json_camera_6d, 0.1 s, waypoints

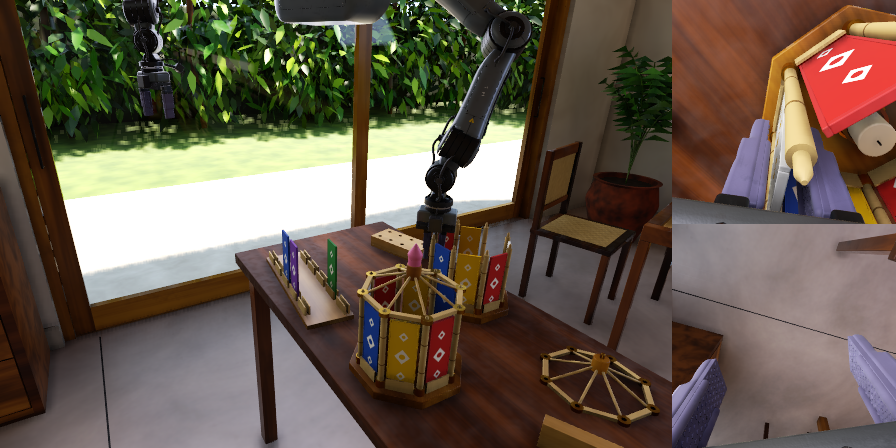R -558 -349 1332, -1 93 38, 84 21 -50, 94. L 252 77 1099, -1 93 38, 95 12 -28, 24. Base. Camera 600, 1 -93 -38
{"right": {"position": [-0.558, -0.349, 1.332], "rotation": [0.541, -0.313, 0.781, 0.841, 0.209, -0.499], "gripper": 0.094}, "left": {"position": [0.252, 0.077, 1.099], "rotation": [0.306, -0.356, 0.883, 0.952, 0.123, -0.280], "gripper": 0.024}, "base": [0.000, 0.000, 0.000]}

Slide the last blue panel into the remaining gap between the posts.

{"right": {"position": [-0.558, -0.349, 1.332], "rotation": [0.541, -0.313, 0.781, 0.841, 0.209, -0.499], "gripper": 0.094}, "left": {"position": [0.253, 0.076, 1.098], "rotation": [0.316, -0.352, 0.881, 0.949, 0.123, -0.291], "gripper": 0.024}, "base": [0.000, 0.000, 0.000]}
